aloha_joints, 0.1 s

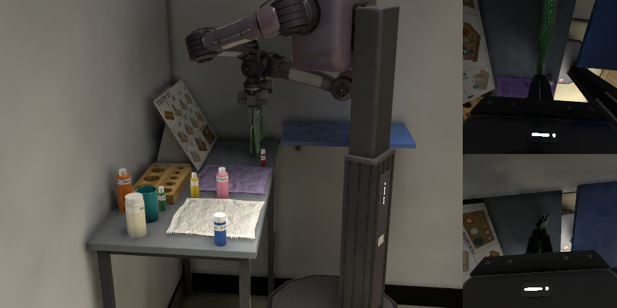R joints 3 5 -16 106 11 -107 66, 452 -168 155, 3 -4 -100, -88 -48 0, 5. L joints 71 19 -96 104 -83 -21 115, 353 17 156, 1 0 -100, -87 -49 -1, 3. Torso joints 870. Base. Camera -766 1599 688, 58 -75 -32, -80 -61 -2
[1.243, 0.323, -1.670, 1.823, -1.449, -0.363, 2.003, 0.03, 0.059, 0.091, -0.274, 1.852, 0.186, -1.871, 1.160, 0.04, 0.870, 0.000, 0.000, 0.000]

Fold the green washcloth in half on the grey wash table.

[1.272, 0.317, -1.690, 1.838, -1.438, -0.338, 2.025, 0.00, 0.056, 0.094, -0.272, 1.868, 0.186, -1.885, 1.159, 0.00, 0.870, 0.000, 0.000, 0.000]
